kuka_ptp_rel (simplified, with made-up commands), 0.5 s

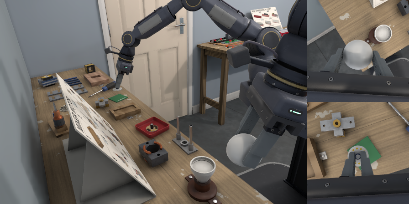R joints 16 48 -27 63 19 40 144, 621 -506 76, 40 -5 -91, -13 -99 0, 11. L joints -20 29 -34 86 12 50 134, 566 249 199, 30 -17 -94, -49 -87 0, 58. Torso joints 435. Camera 821 484 449, -32 -84 -43, -92 39 -7

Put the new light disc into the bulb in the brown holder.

R: PTP_REL {A1 -12.19, A2 -9.67, A3 1.22, A4 14.09, A5 -6.59, A6 -2.02, A7 0.72}
R: GRIP(7.3)
L: PTP_REL {A1 0.00, A2 0.03, A3 0.00, A4 -0.06, A5 0.00, A6 0.04, A7 0.02}
L: GRIP(52.0)
